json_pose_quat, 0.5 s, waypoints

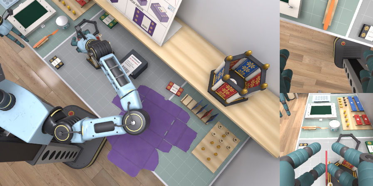R 440 -41 289, 23 77 -59, 96 -29 -1, 16, tips 19 -16 131, 19 16 131, -19 8 128, -19 -8 128. L 327 323 189, 0 0 -100, 0 -100 0, 112, tips 19 66 131, 19 -66 131, -19 -66 131, -19 66 131. Base. Camera 121 -524 1154, 25 13 -96, 47 -88 0
{"right": {"position": [0.440, -0.041, 0.289], "rotation": [0.272, -0.718, -0.530, -0.360], "gripper": 0.016, "thumb": [0.019, -0.016, 0.131], "index": [0.019, 0.016, 0.131], "middle": [-0.019, 0.008, 0.128], "ring": [-0.019, -0.008, 0.128]}, "left": {"position": [0.327, 0.323, 0.189], "rotation": [0.000, -1.000, 0.000, 0.001], "gripper": 0.112, "thumb": [0.019, 0.066, 0.131], "index": [0.019, -0.066, 0.131], "middle": [-0.019, -0.066, 0.131], "ring": [-0.019, 0.066, 0.131]}, "base": [0.000, 0.000, 0.000]}

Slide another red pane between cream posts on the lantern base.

{"right": {"position": [0.438, -0.035, 0.281], "rotation": [0.275, -0.714, -0.533, -0.361], "thumb": [0.019, -0.017, 0.132], "index": [0.019, 0.017, 0.131], "middle": [-0.019, 0.001, 0.125], "ring": [-0.019, -0.001, 0.125]}, "left": {"position": [0.326, 0.322, 0.190]}, "base": [0.000, -0.001, 0.000]}
